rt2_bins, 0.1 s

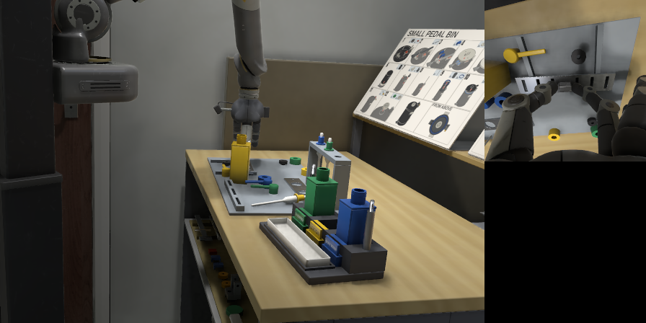R 581 11 872, 0 0 -100, 66 75 0, 25, tips 0 -26 176, 30 125 157, 0 22 178, -30 124 157. Base. Camera -450 -1146 1234, 64 73 -24, 76 -65 6

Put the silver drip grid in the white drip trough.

0 128 128 128 128 128 128 245 128 128 128 128 128 128 128 128 128 128 128 128 128 128 128
